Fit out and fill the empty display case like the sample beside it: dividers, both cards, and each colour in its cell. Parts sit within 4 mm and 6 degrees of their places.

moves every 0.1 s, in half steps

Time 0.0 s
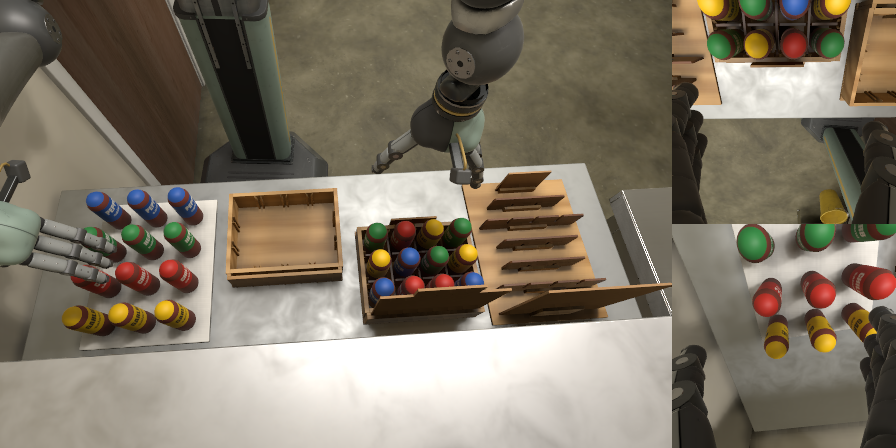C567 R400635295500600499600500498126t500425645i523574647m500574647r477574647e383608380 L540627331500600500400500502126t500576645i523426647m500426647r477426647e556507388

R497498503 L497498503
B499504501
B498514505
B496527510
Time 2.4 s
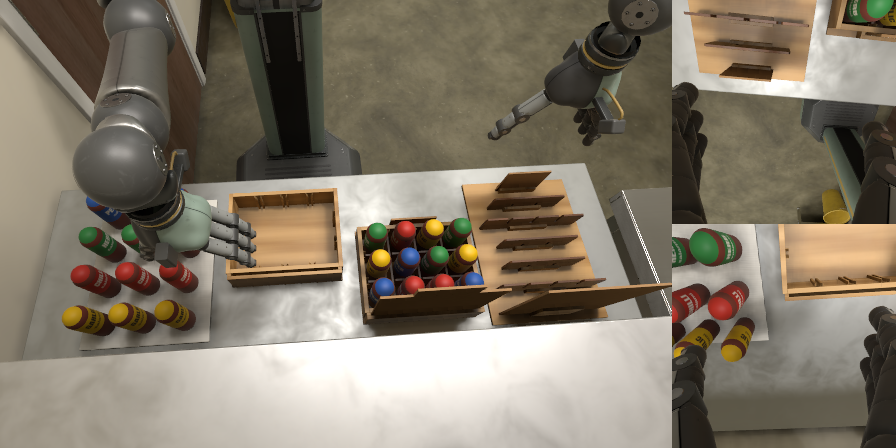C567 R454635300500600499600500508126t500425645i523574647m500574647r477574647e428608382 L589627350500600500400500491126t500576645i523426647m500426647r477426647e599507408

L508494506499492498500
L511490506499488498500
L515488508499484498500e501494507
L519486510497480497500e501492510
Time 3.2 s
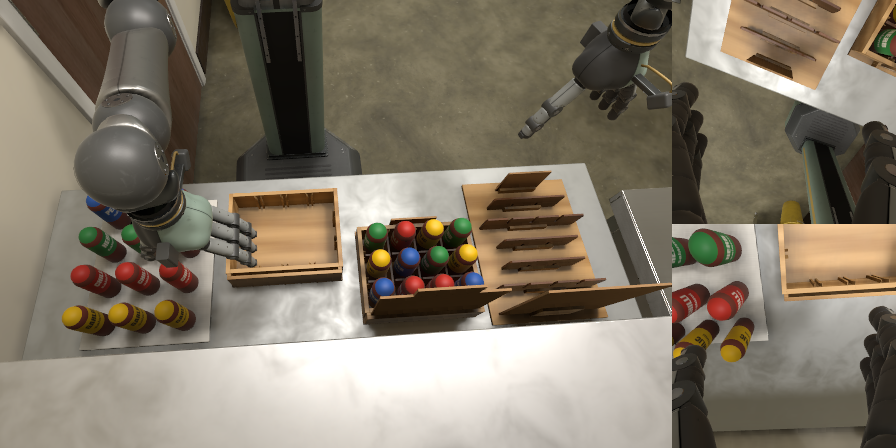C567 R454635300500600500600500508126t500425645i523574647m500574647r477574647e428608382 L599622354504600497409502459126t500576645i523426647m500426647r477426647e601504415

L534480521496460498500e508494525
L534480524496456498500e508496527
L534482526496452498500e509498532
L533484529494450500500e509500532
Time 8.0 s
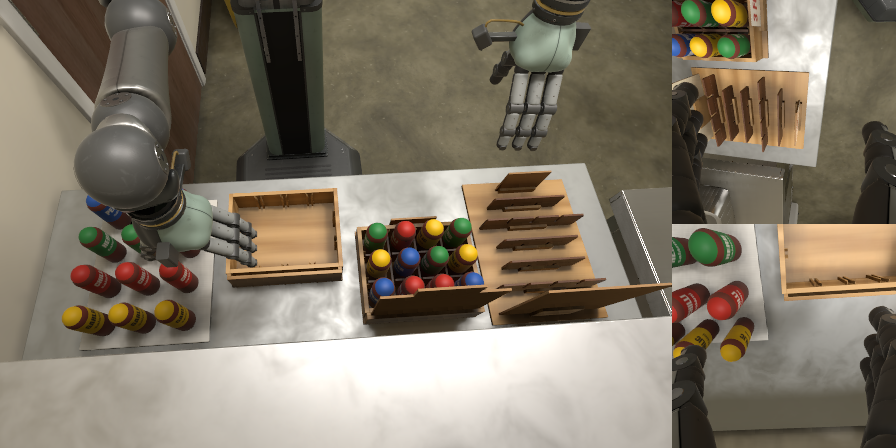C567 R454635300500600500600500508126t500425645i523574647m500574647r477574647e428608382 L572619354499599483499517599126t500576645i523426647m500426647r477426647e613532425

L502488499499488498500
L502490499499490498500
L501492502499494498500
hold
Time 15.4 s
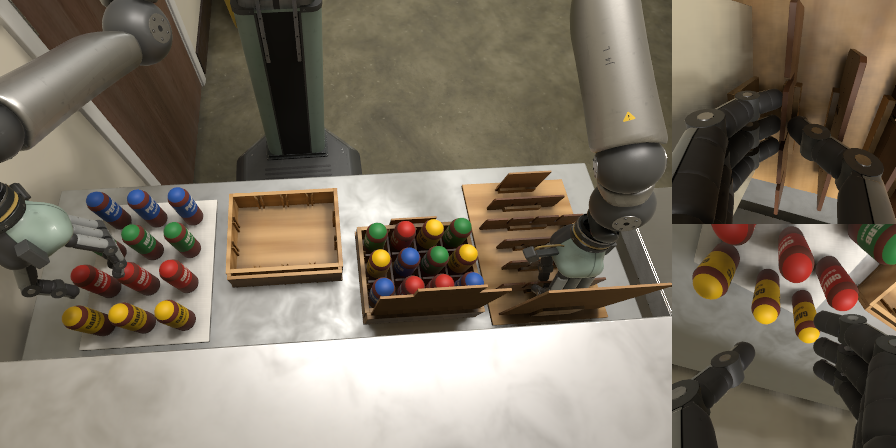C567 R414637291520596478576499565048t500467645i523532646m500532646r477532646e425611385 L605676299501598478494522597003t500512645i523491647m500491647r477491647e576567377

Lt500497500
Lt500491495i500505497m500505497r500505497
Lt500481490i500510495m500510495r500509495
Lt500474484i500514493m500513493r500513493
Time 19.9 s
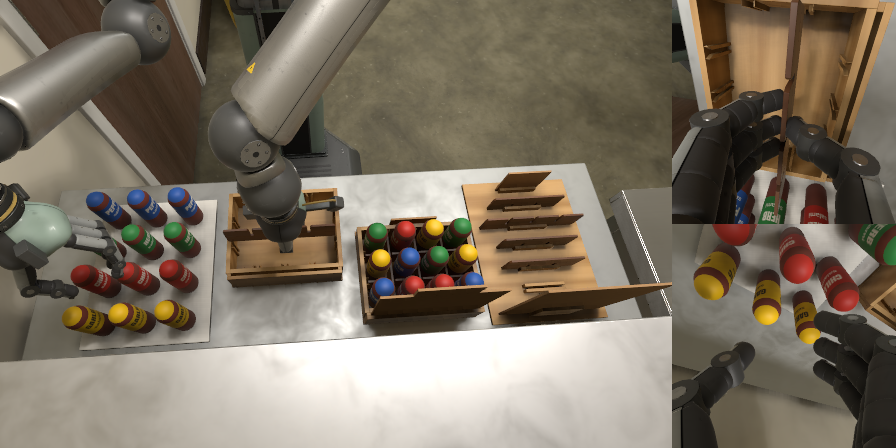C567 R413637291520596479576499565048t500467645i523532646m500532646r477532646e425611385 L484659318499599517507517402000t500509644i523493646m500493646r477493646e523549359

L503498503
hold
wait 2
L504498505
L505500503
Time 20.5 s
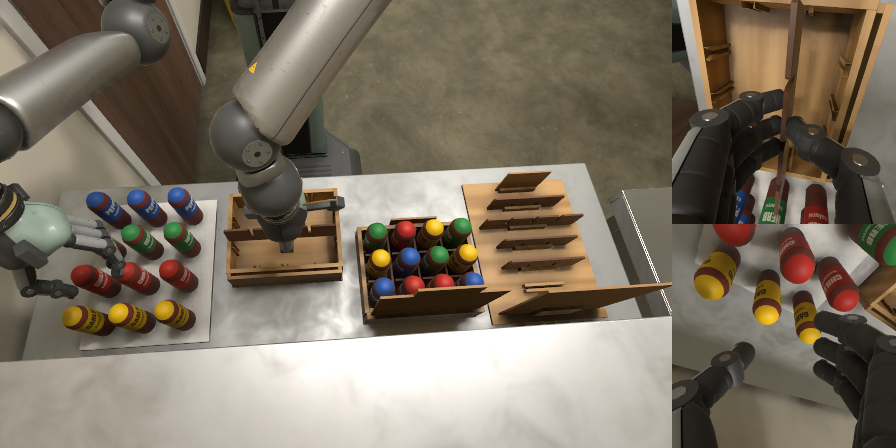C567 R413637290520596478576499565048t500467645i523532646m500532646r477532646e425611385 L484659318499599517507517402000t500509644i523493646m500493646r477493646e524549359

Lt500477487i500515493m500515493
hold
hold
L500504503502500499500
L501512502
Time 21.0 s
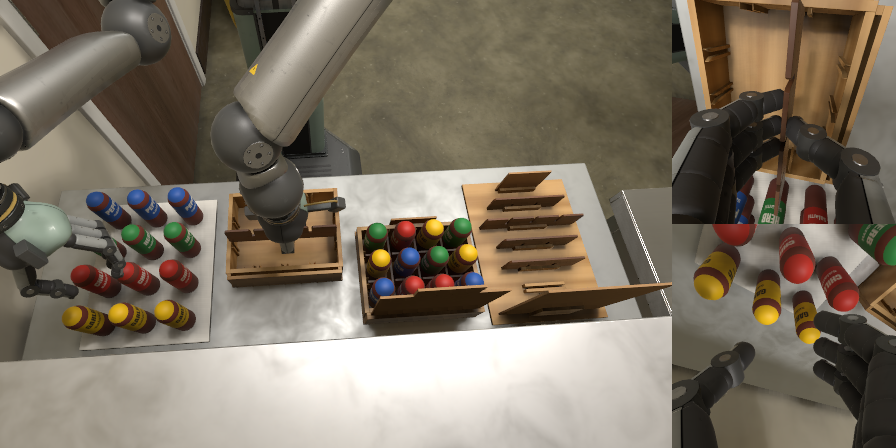C567 R414637291520596478576499565048t500467645i523532646m500532646r477532646e425611385 L484660318499599517507517402000t500509644i523493646m500493646r477493646e523549359

L501512502
L501508502
L501508504
L501510504
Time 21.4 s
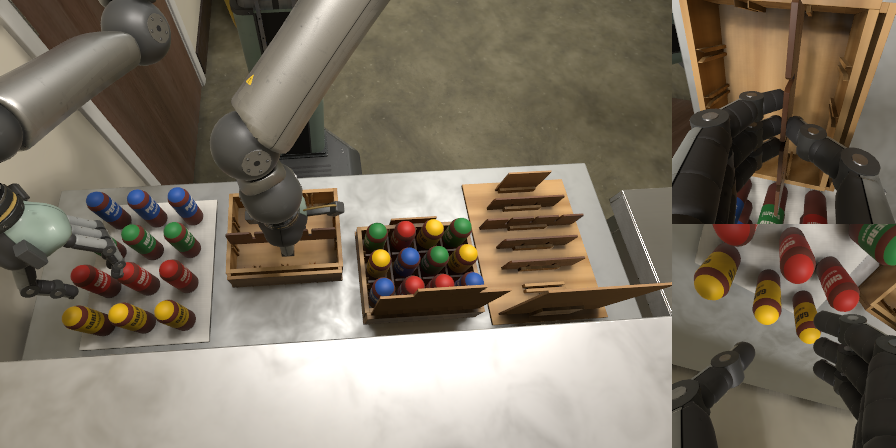C567 R413637290520596478576499565048t500467645i523532646m500532646r477532646e425611385 L484662318499598518507518402000t500509644i523493646m500493646r477493646e521552359

L503516503
L503522503e488534508
L503524503
L504526505
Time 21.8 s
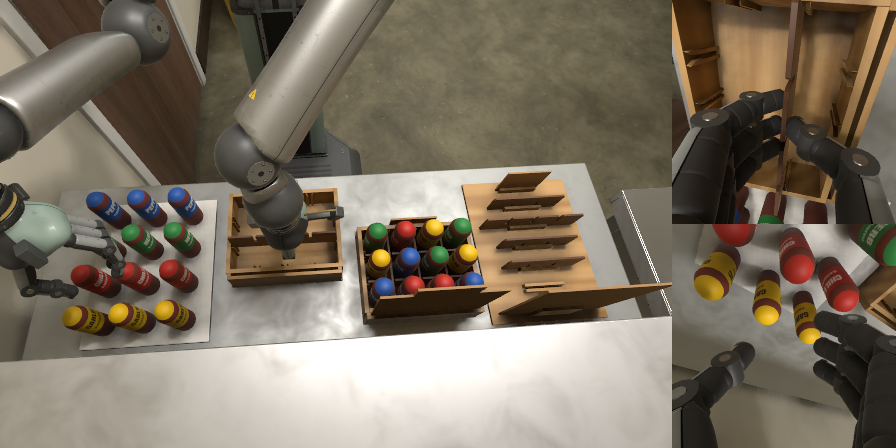C567 R413637291520596479576499565048t500467645i523532646m500532646r477532646e425611385 L484667318499598518507518402000t500509644i523493646m500493646r477493646e519557360

L501526504
L501526504
L501524504
L501520504e478534511
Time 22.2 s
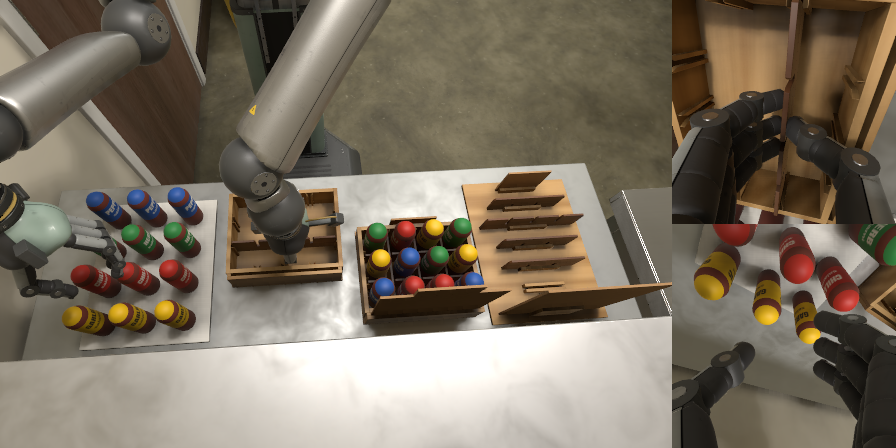C567 R413637291520596478576499565048t500467645i523532646m500532646r477532646e425611385 L484673318499598518507518402000t500509644i523493646m500493646r477493646e516562362

L503516503
L502512506
L503504503
L503500503
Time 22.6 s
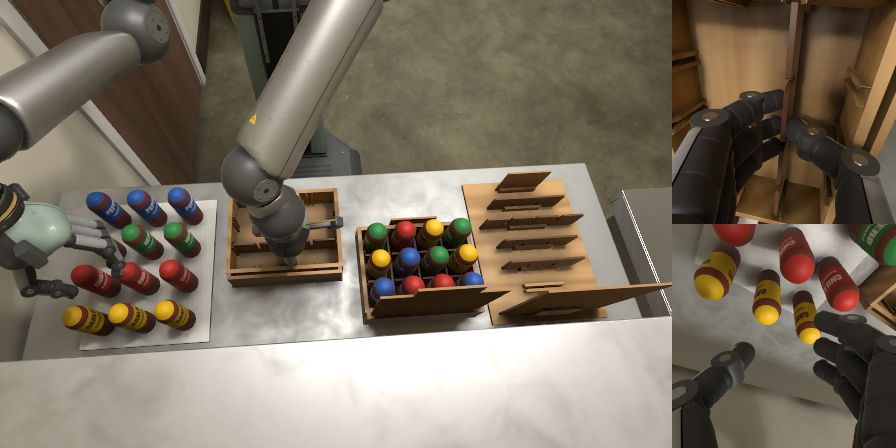C567 R413637291520596478576499565048t500467645i523532646m500532646r477532646e425611385 L484676318499598518507518402000t500509644i523493646m500493646r477493646e514565363

hold
hold
Lt500482491i500511495m500511495r500511495
L504498505t500494497i500504498m500504498r500504498
Lt500501500i500499500m500499500r500499500
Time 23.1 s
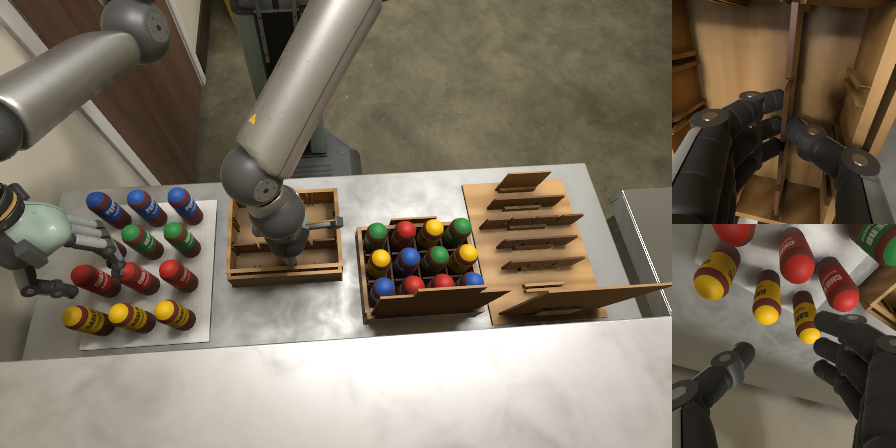C567 R413637291520596478576499565048t500467645i523532646m500532646r477532646e425611385 L484676318499598518507518402000t500509644i523493647m500493647r477493646e514565363

L503498503500498500500
Li500499500m500499500r500499500
L502496506t500501500
L502482506t500503500i500497500m500497500r500498500
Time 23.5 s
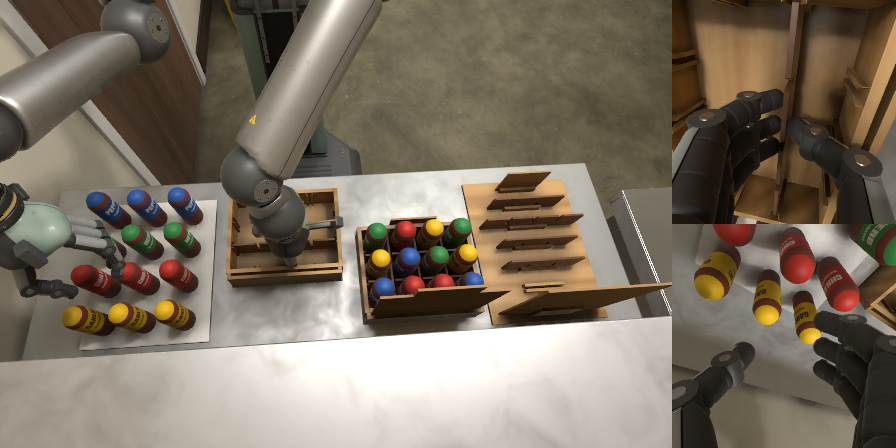C567 R413637290520596478576499565048t500467645i523532646m500532646r477532646e425611385 L484676318499598518508518402002t500511644i523491647m500491647r477491647e514565363

L504466505t500506500i500494500m500493500r500493500
L512452505t500507500m500494500r500494500
L525442510t500504500r500496500
L544436514t500501500
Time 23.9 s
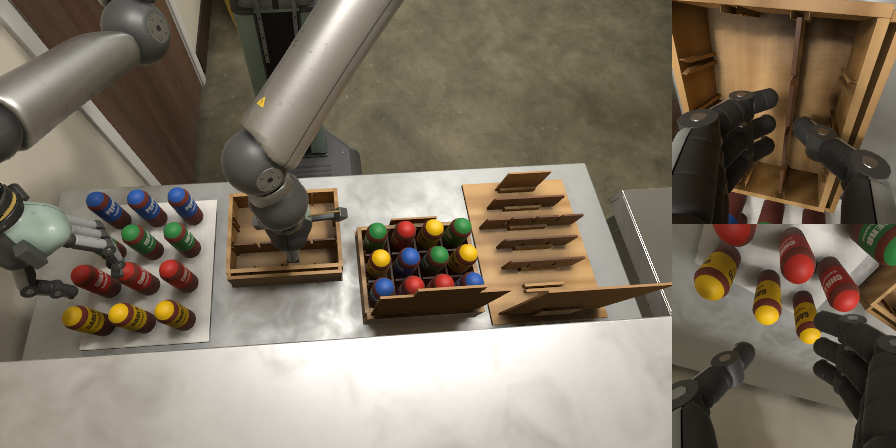C567 R413637290520596479576499565048t500467645i523532646m500532646r477532646e425611385 L486667318499598517508517402014t500517645i523486647m500485647r477485647e523557360

L564438519
L582442521
L592448523
L598456524
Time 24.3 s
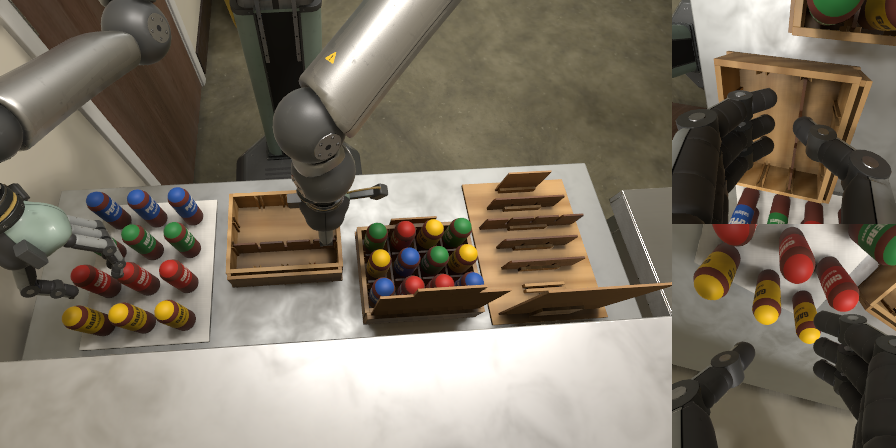C567 R413637290520596479576499565048t500467645i523532646m500532646r477532646e425611385 L500656322499599517508517402014t500517645i523485647m500485647r477485647e545547360

L599464522
L602472523e581470523
L602482523500502500500e573472526
L603488524
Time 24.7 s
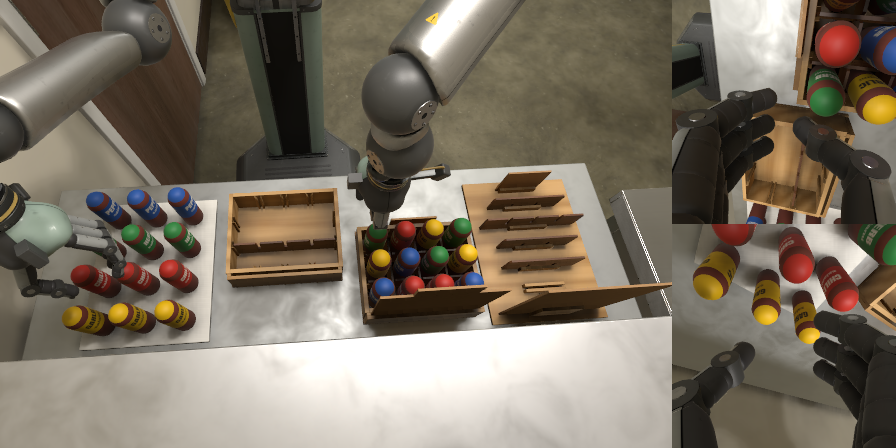C567 R414637291520596479576499565048t500467645i523532646m500532646r477532646e425611385 L525649327499599517507517402014t500517645i523485647m500485647r477485647e564540366

L605494523
L606500522
L605504520
L605508520
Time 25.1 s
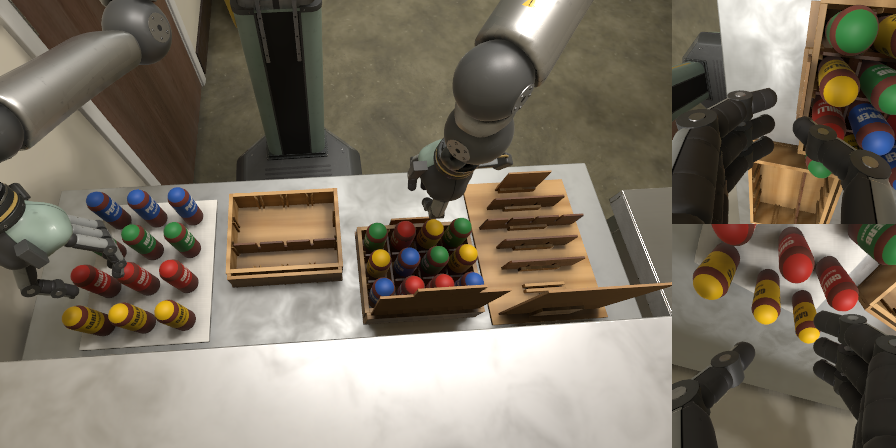C567 R414637291520596478576499565048t500467645i523532646m500532646r477532646e425611385 L548649332499598517507517402014t500517645i523485647m500485647r477485647e579538375

L602510517
L605512514
L606514512e535518528
L604516510
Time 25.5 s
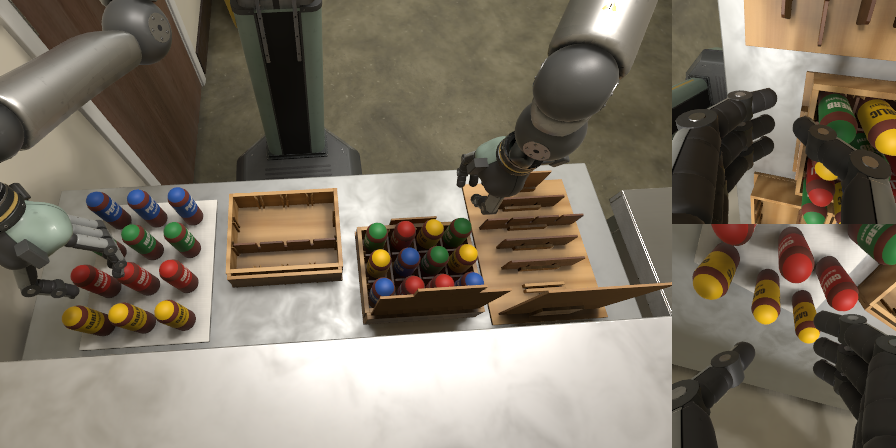C567 R414637291520596478576499565048t500467645i523532646m500532646r477532646e425611385 L571651335499598517507518402014t500517645i523485647m500485647r477485647e589540383

L603518506
L602520499e505530506
L600524496
L590524493
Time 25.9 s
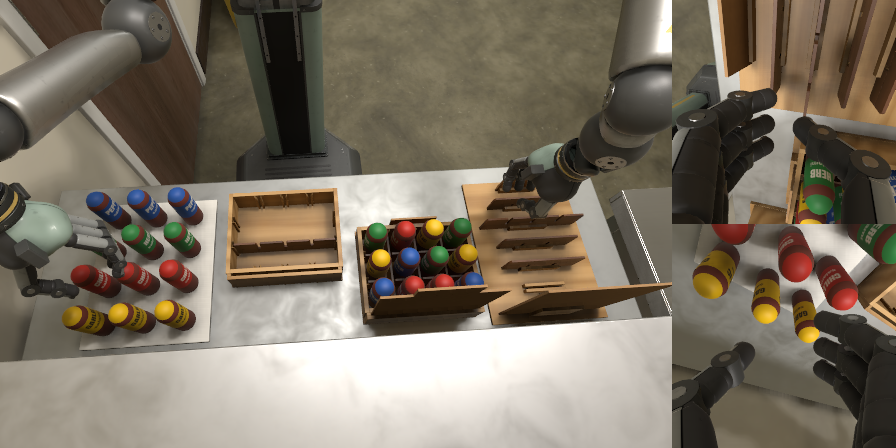C567 R414637291519596478576499565048t500467645i523532646m500532646r477532646e425611385 L594656335498598518507518402014t500517645i523485647m500485647r477485647e591545385

L581522490e476542481
L564520492e473546481
L547516496e470538478
L530514498
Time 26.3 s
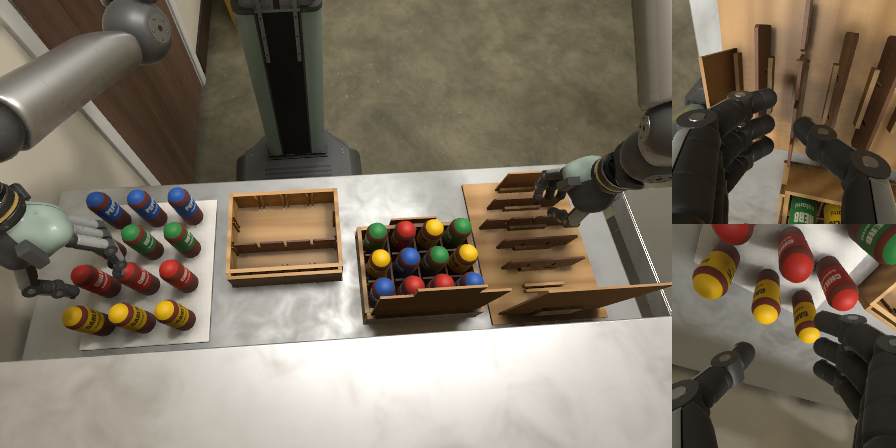C567 R414637290519596478576499565048t500467645i523532646m500532646r477532646e425611385 L609661333498598518507518402014t500517645i523485647m500485647r477485647e587553382

L516512500
L504506502
hold
hold
hold
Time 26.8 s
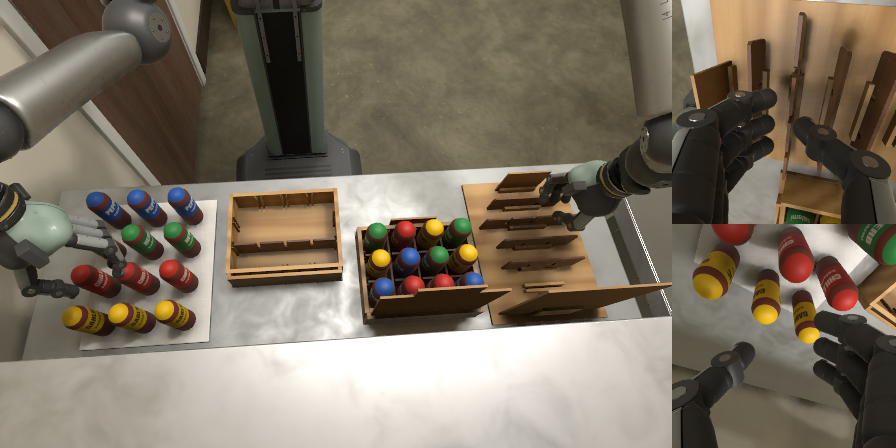C567 R414637291519596478576499565048t500467645i523532646m500532646r477532646e425611385 L612663332499598517507517402014t500517645i523485647m500485647r477485647e585556381

hold
L495496504
L493496504
hold
hold
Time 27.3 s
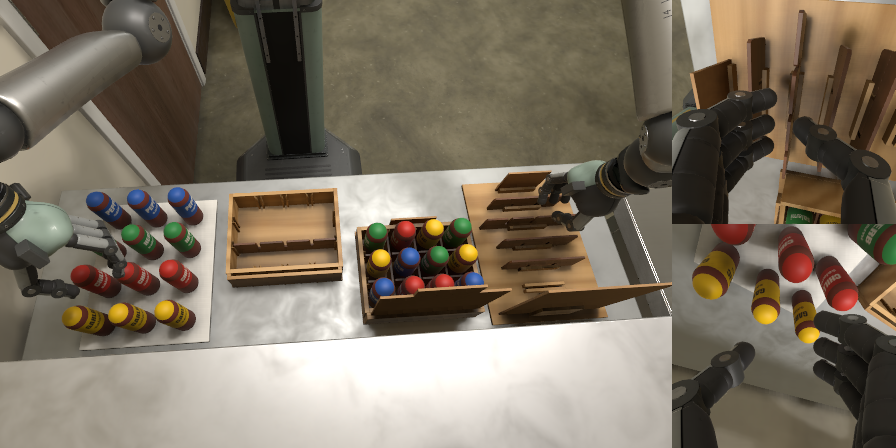C567 R414637291520596478576499565048t500467645i523532646m500532646r477532646e425611385 L611663332499598517507517402014t500517645i523485647m500485647r477485647e585555381

L495514507
L494532505
L494540505
L495540504497500500500
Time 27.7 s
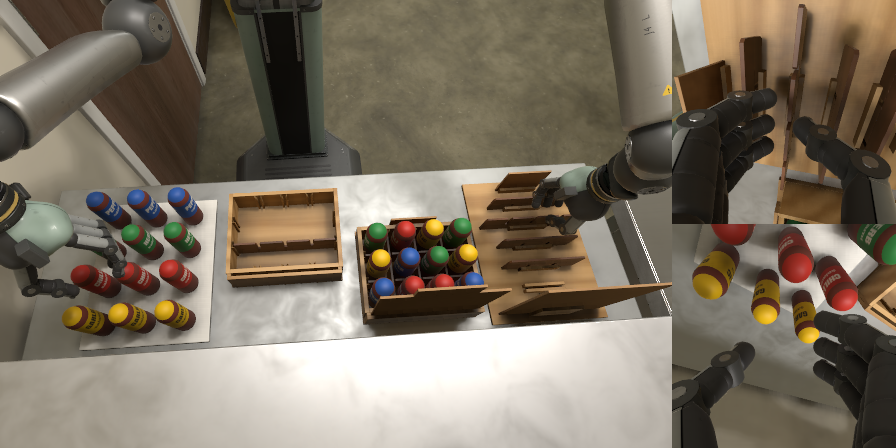C567 R414637291519596478576499565048t500467645i523532646m500532646r477532646e425611385 L611669332499598517507517402014t500517645i523485647m500485647r477485647e582560379

L497534505
L497524505
L497510503
hold
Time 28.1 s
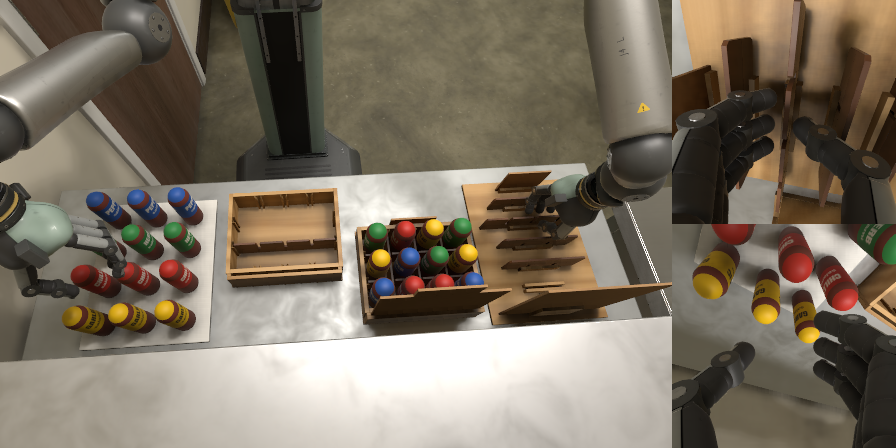C567 R414637291519596478576499565048t500467645i523532646m500532646r477532646e425611385 L611675332499599516507517402014t500517645i523485647m500485647r477485647e579565379

L497496505
L497496505
hold
hold
L497498505t500497501i500504500m500504500r500504500
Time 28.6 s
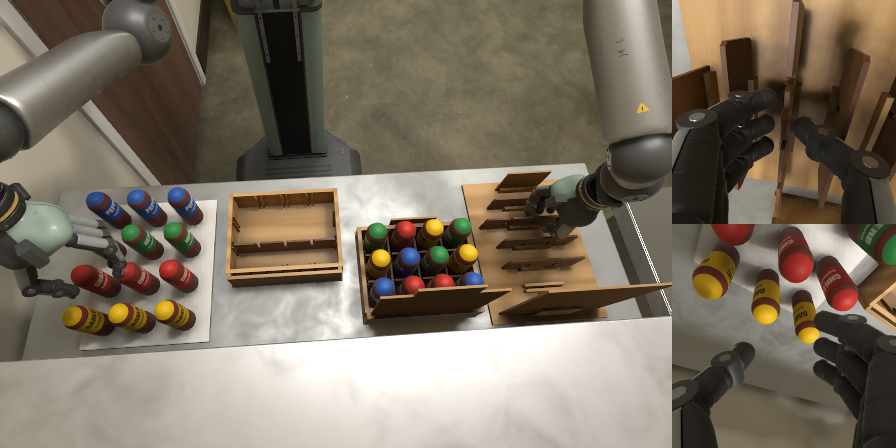C567 R414637291519596478576499565048t500467645i523532646m500532646r477532646e425611385 L611675332499599516507516402014t500517645i523485647m500485647r477485647e579565379

Lt500496501i500506500m500506500r500505500
Lt500496500r500505500
Lt500494500i500506500m500506500r500506500
Lt500494500i500506500m500506500r500506500
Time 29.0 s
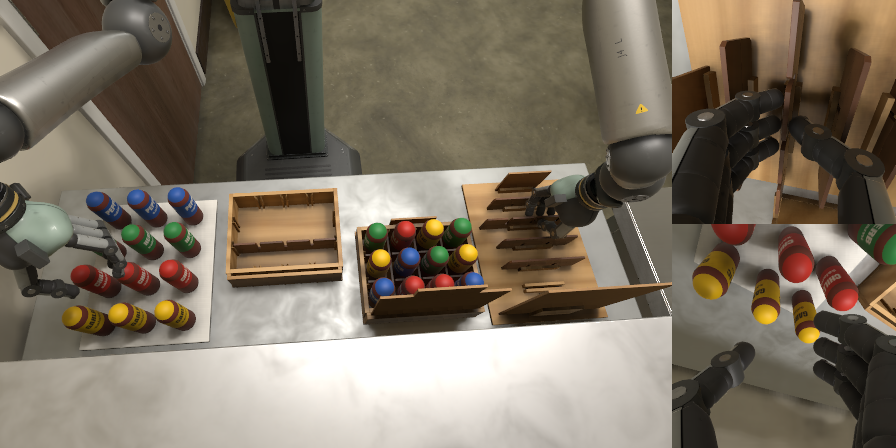C567 R414637291520596478576499565048t500467645i523532646m500532646r477532646e425611385 L611676332499599516507516402004t500512645i523491647m500491647r477490647e579566379

Lt500495500m500505500r500506500
Lt500495497i500503498m500503498r500503498
Lt500485492i500508496m500507496r500507496
Lt500476485i500513493m500512493r500512493
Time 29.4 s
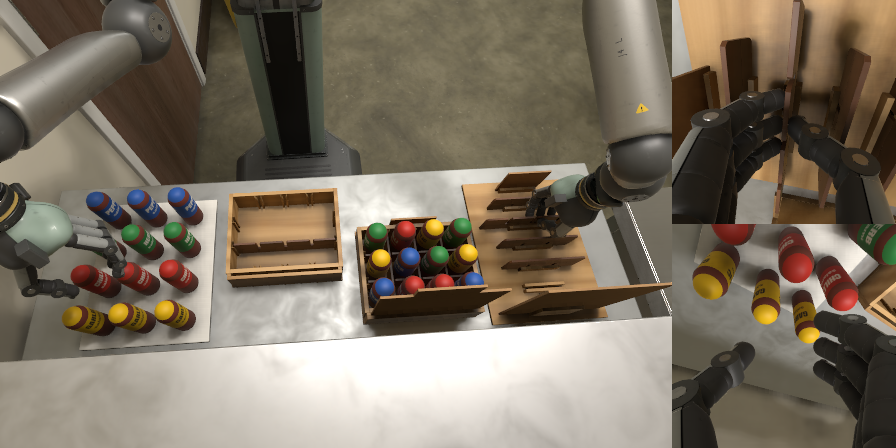C567 R414637291520596478576499565048t500467645i523532646m500532646r477532646e425611385 L611676332499599516507516402000t500511645i523493647m500493647r477493647e579565379

Lt500474484i500514493m500513493r500513493
Lt500475485i500514493m500514494r500513494
L497494505
L497478505
L495460504
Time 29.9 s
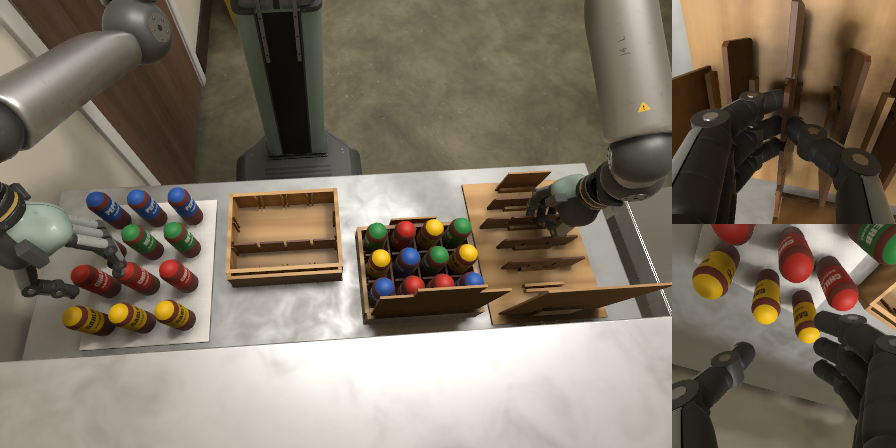C567 R414637290519596478576499565048t500467645i523532646m500532646r477532646e425611385 L611674332499599516507516402000t500509644i523494646m500494646r477493646e581564379

L493448504
L487440506
L470438508
L448440511
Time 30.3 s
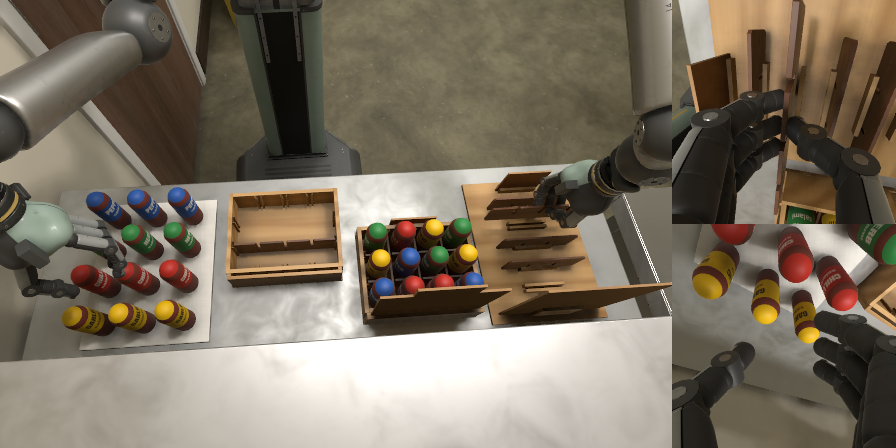C567 R414637291520596478576499565048t500467645i523532646m500532646r477532646e425611385 L609664333499599516507516402000t500509644i523494646m500494646r477493646e589553383

L430448514
L415458515
L401468514
L394480512
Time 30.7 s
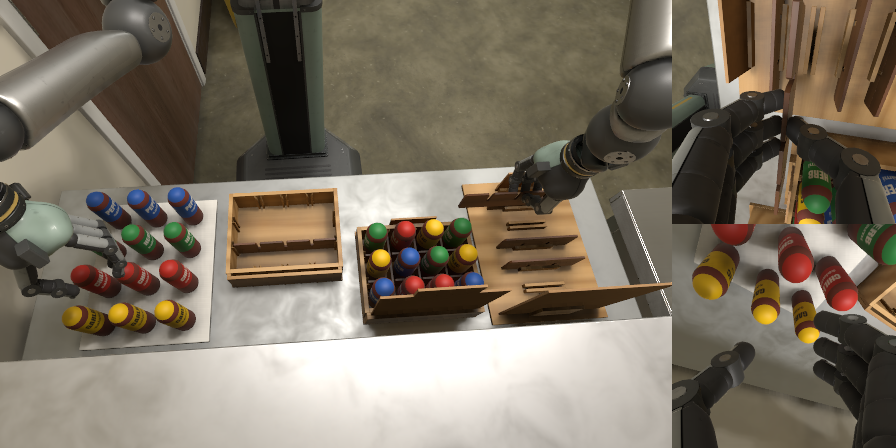C567 R414637291520596478576499565048t500467645i523532646m500532646r477532646e425611385 L590654335499599516507516402000t500509644i523494646m500494646r477493646e594546388

L391490512
L392494509501500502500e478498474
L390496511
L390500511
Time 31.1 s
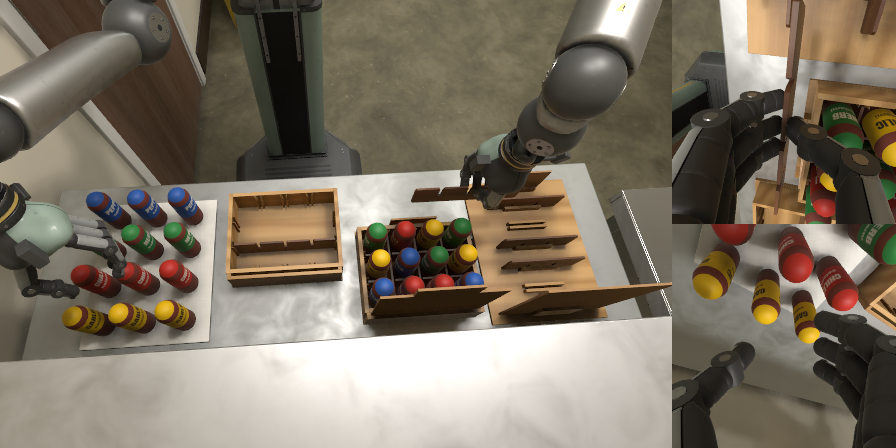C567 R414637290519596479576499565048t500467645i523532646m500532646r477532646e425611385 L567653337499599517507517402000t500509644i523494646m500494646r477493646e591546385

L390502511
L393504508
L392504507501500502500e448510455
L389504504e438494453
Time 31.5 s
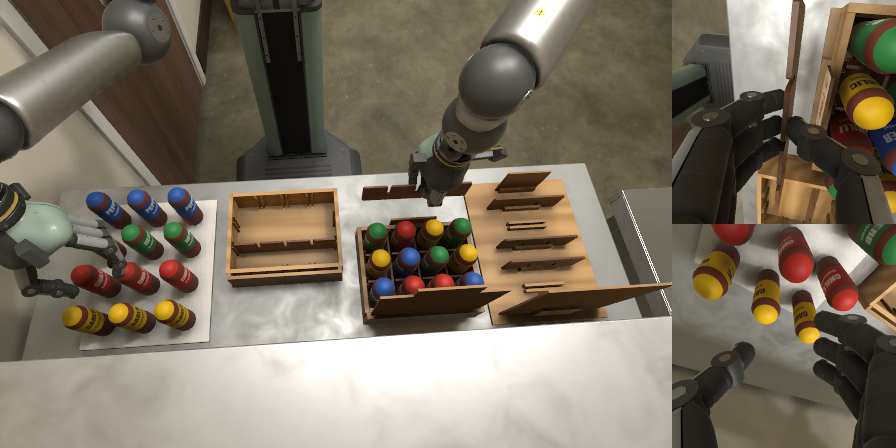C567 R414637291519596478576499565048t500467645i523532646m500532646r477532646e425611385 L543654338499599517507517402000t500509644i523494646m500494646r477493646e583548378

L394504503e434498451
L394504500e433508460
L392506498
L394506494
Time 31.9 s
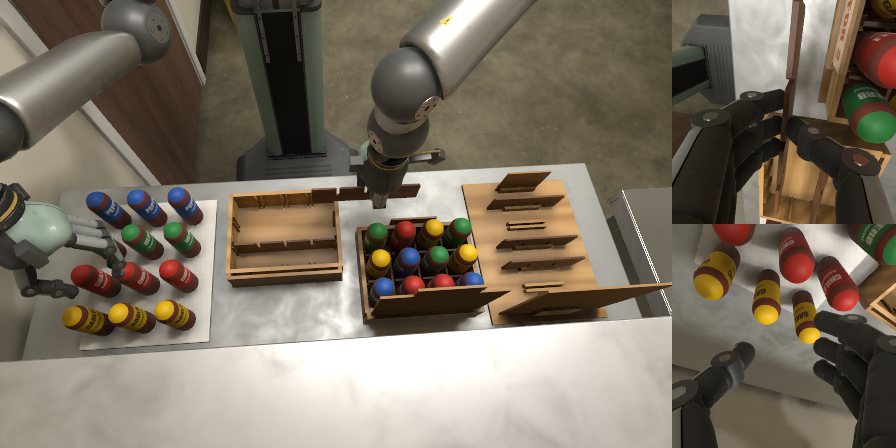C567 R414637290520596478576499565048t500467645i523532646m500532646r477532646e425611385 L520655337499598517507517402000t500509644i523494646m500494646r477493646e568549368

L397508491
L396508487
L403508486
L409508489
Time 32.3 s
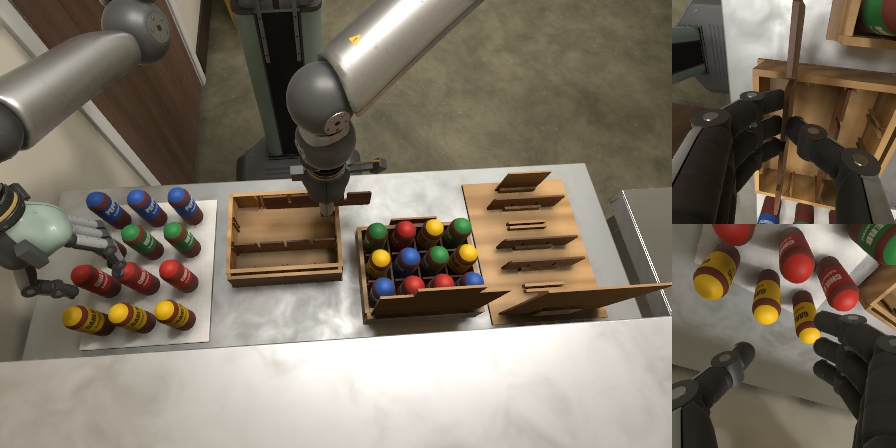C567 R414637290520596478576499565048t500467645i523532646m500532646r477532646e425611385 L498658334499598517507518402000t500509644i523494646m500494646r477493646e550553362

L423506490
L440506492
L461508494
L477508498
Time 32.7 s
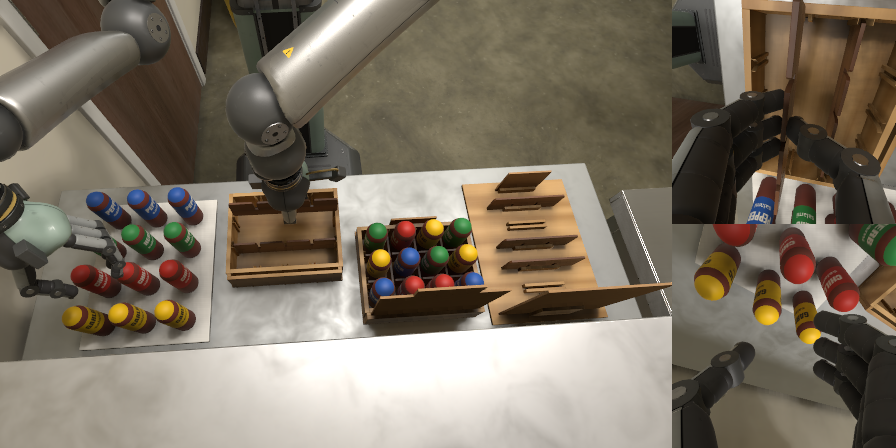C567 R413637291520596478576499565048t500467645i523532646m500532646r477532646e425611385 L484660332499598517507517402000t500509644i523494646m500494646r477493646e536556360

L491504502
hold
hold
hold
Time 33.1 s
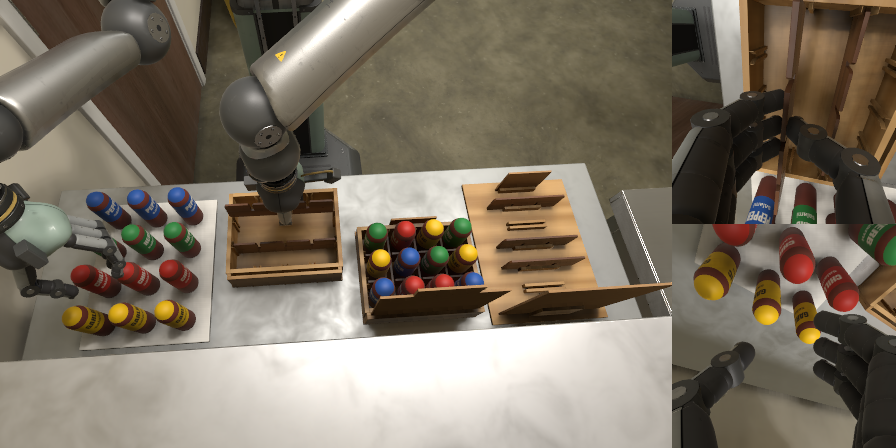C567 R413637291520596478576499565048t500467645i523532646m500532646r477532646e425611385 L482660332499599517507517402000t500509644i523494646m500494646r477493646e535556360

hold
hold
L503498500
L506498500
hold
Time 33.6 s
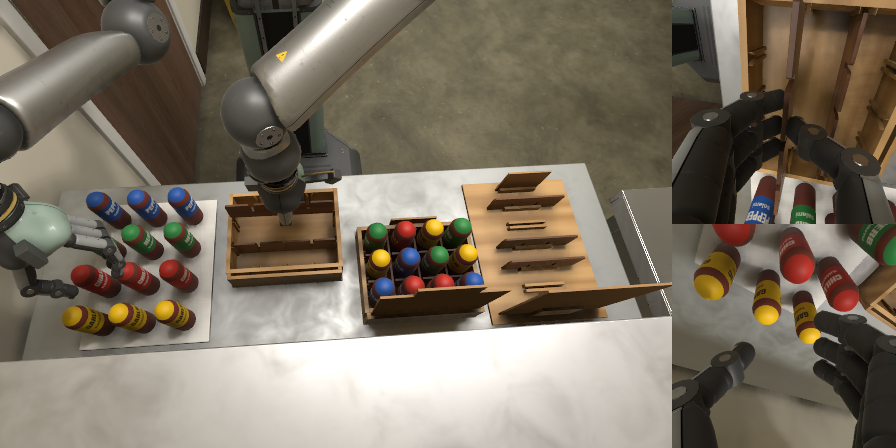C567 R413637291520596478576499565048t500467645i523532646m500532646r477532646e425611385 L483660331499599517507517402000t500509644i523494646m500494646r477493646e535556360

hold
hold
L503506503
L503512503500498500500
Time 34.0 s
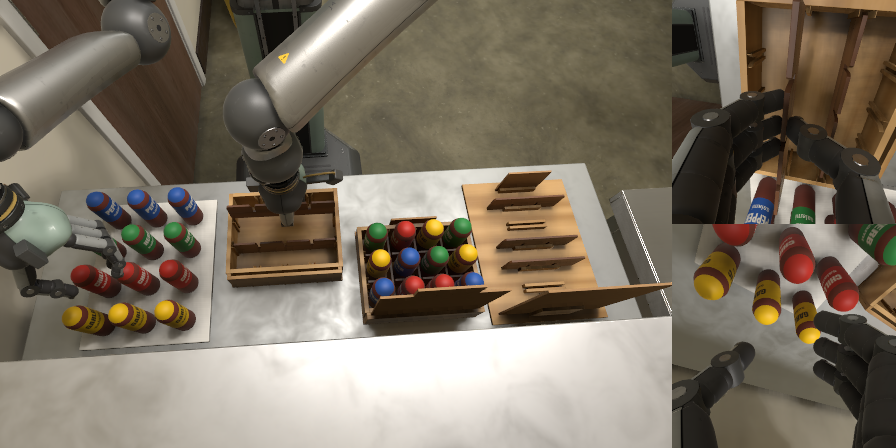C567 R413637291520596478576499565048t500467645i523532646m500532646r477532646e425611385 L483661331499599517507517402000t500509644i523494646m500494646r477493646e536556360

L501514504
L500514503
L500518503
L500522503
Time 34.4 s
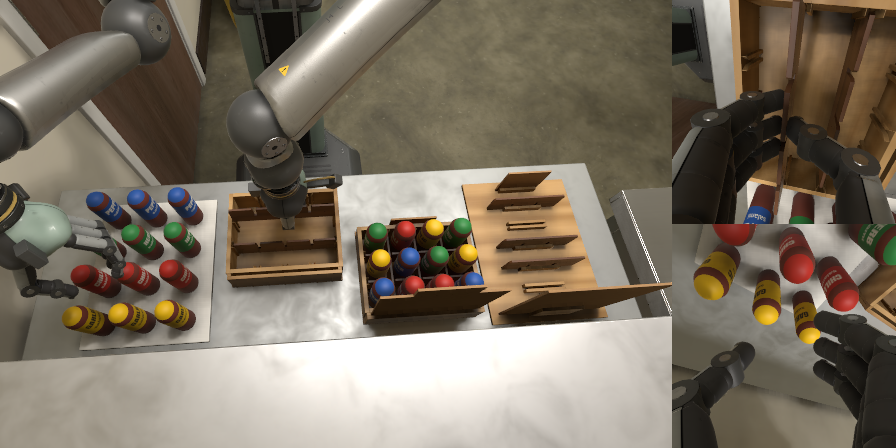C567 R413637291520596478576499565048t500467645i523532646m500532646r477532646e425611385 L483665331499598517508517402000t500509644i523494646m500494646r477493646e534559360

L501524504
L503526503
L503526503
L500526503499500498500
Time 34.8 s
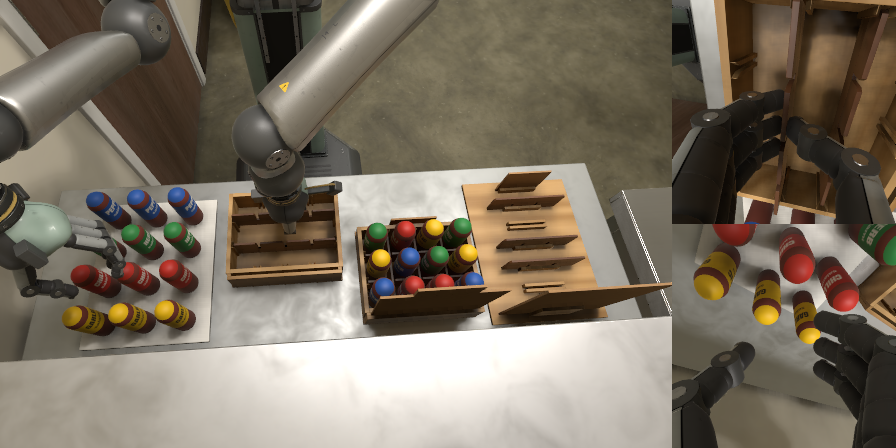C567 R413637291520596478576499565048t500467645i523532646m500532646r477532646e425611385 L483671331499598517507517402000t500509644i523494646m500494646r477493646e532563361

L501524502
L501522504
L503516503t500476487i500515493m500514493r500514494
L501512502
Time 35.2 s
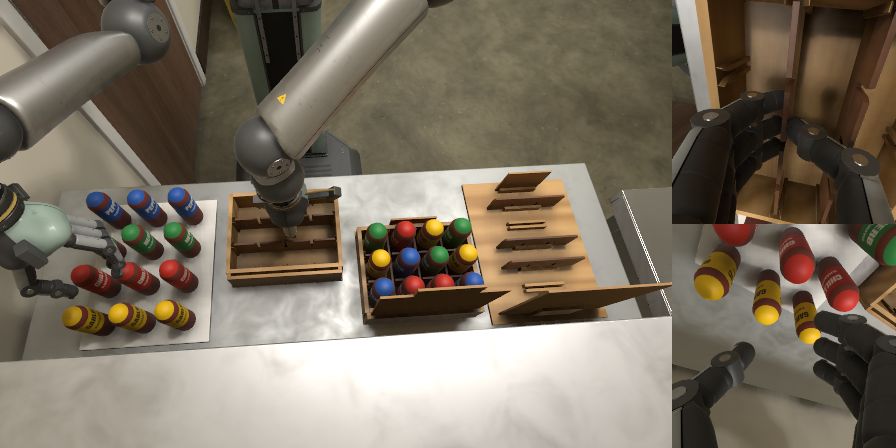C567 R413637291520596478576499565048t500467645i523532646m500532646r477532646e425611385 L483676331499599517508517402000t500509644i523494646m500494646r477493646e530566362

hold
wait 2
Lt500487494i500507497m500507497r500507497
L501498504t500501500i500501500m500501500r500501500
Li500499500m500499500r500499500
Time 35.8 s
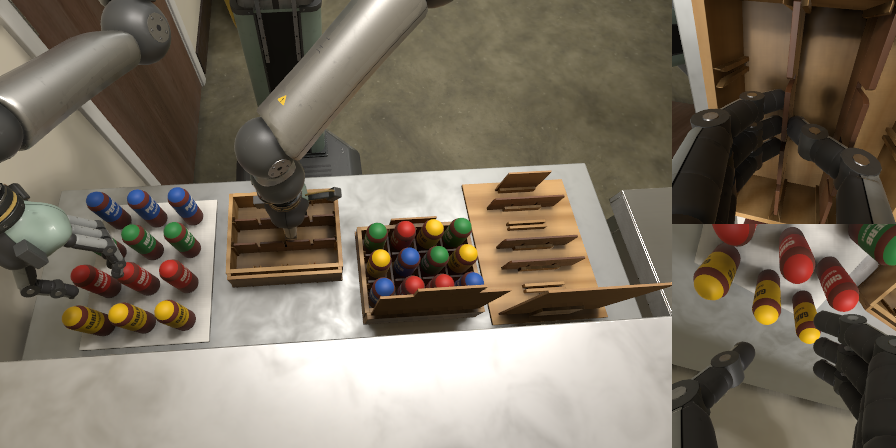C567 R413637291520596478576499565048t500467645i523532646m500532646r477532646e425611385 L483676331499599517508517402000t500511645i523493647m500493647r477493647e530566362

hold
Lt500500499i500499500m500499500r500499500
L500496503i500499500m500499500r500499500
L500484503t500505500i500495500m500495500r500495500
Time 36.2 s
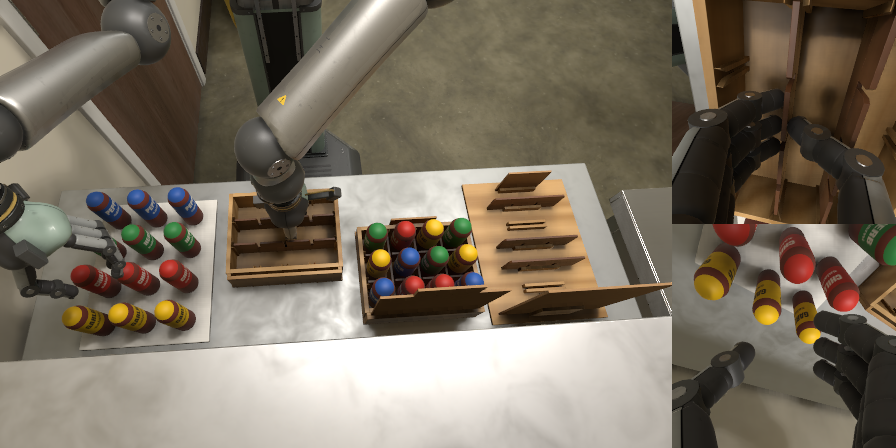C567 R413637290520596478576499565048t500467645i523532646m500532646r477532646e425611385 L483676331499599517508517402003t500512644i523491647m500491647r477491647e530566362

L503472503t500507500i500493499m500493499r500493499
L513468502i500494500m500494500r500494500
L520470504t500502500r500497500e520476496
L532464504
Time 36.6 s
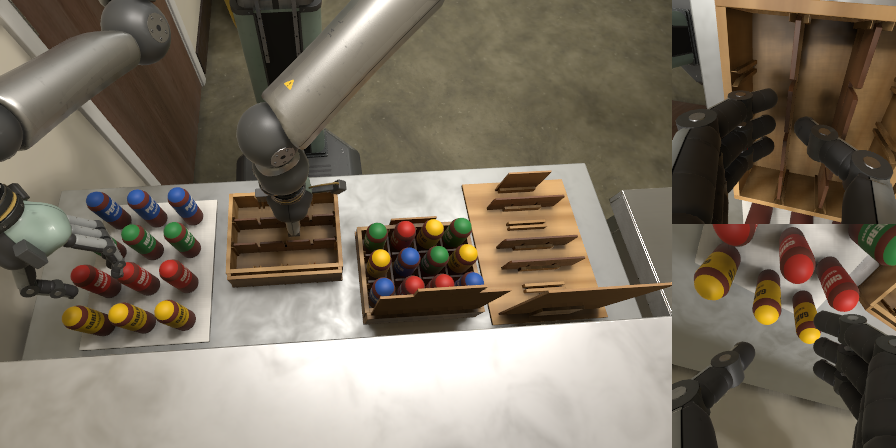C567 R413637291520596478576499565048t500467645i523532646m500532646r477532646e425611385 L486669332499599517508517402015t500518645i523485647m500485647r477485646e534562361

L546456505
L563450506
L576448508
L590452509
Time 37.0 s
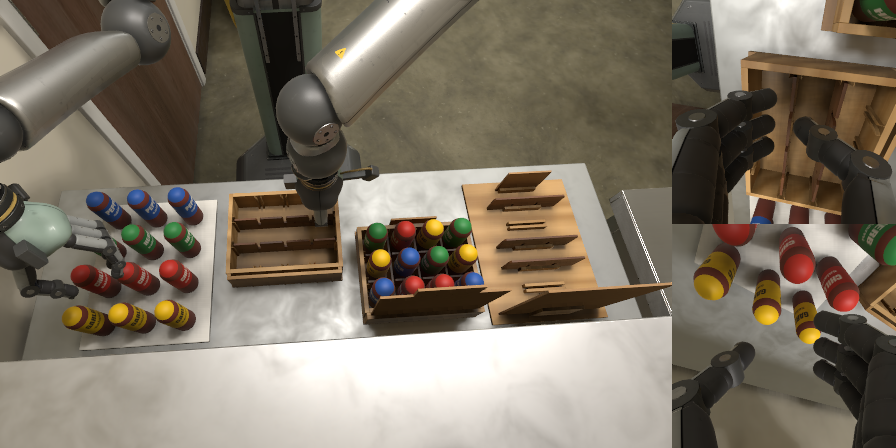C567 R413637290520596479576499565048t500467645i523532646m500532646r477532646e425611385 L500659333499599516508516402014t500517644i523485647m500485647r477485646e549554362

L601462510503500500500
L606472509
L610478510
L609484509e569476533
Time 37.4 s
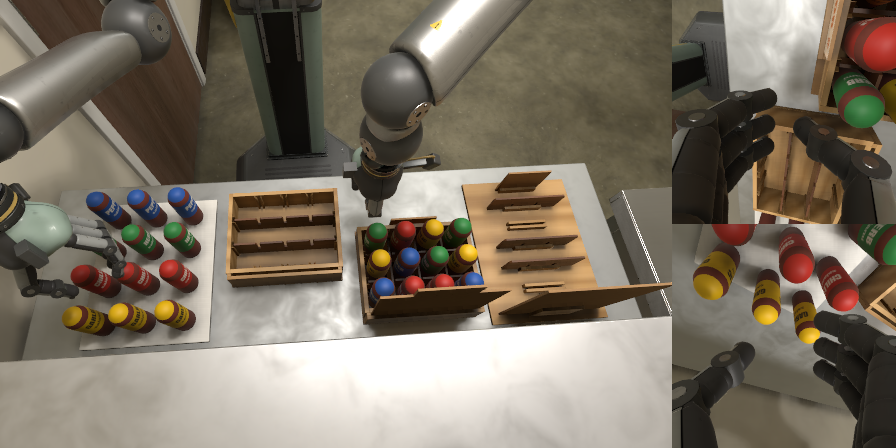C567 R414637291520596478576499565048t500467645i523532646m500532646r477532646e425611385 L523653335499598518508518402014t500517644i523485647m500485647r477485646e567549368

L609490509
L607492507
L607496510503502500500
L607498510
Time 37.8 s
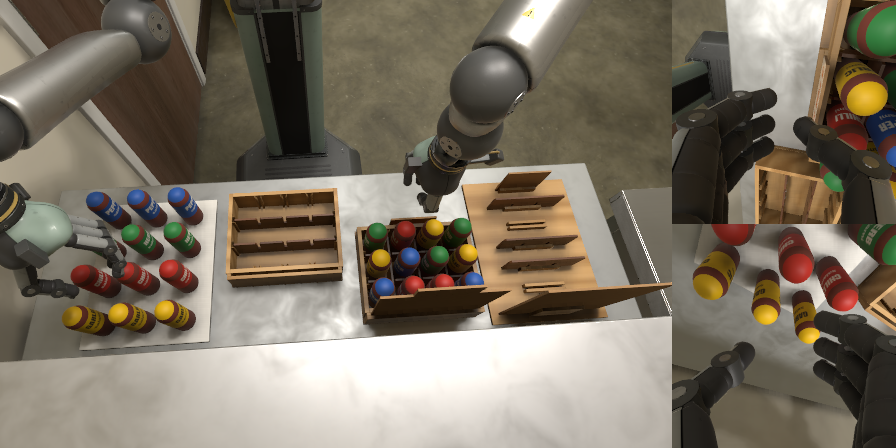C567 R414637291520596478576499565048t500467645i523532646m500532646r477532646e425611385 L547652336498598519507519402014t500517644i523485647m500485647r477485646e581545376

L610502510
L609506509
L606508512
L606510512e524498522
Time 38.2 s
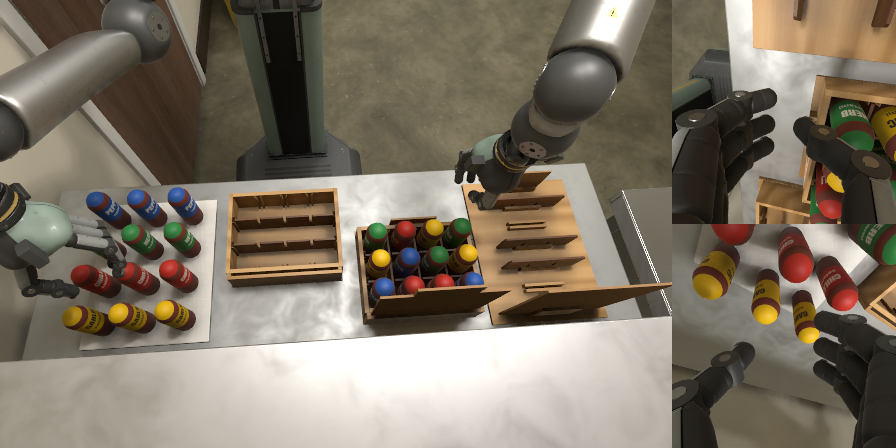C567 R414637291520596478576499565048t500467645i523532646m500532646r477532646e425611385 L568654338498598519507519402014t500517644i523485647m500485647r477485646e590545384

L604514510
L603518509
L603520511502500499500
L594518511
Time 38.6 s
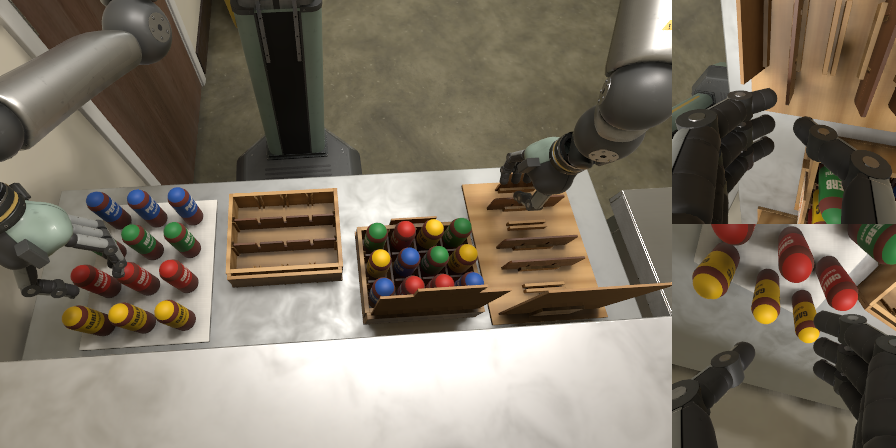C567 R414637291520596478576499565048t500467645i523532646m500532646r477532646e425611385 L594658340498598520507520402014t500517644i523485647m500485647r477485646e594546388

L586516510
L569514509
L552512508e493526498
L534512505e490526495
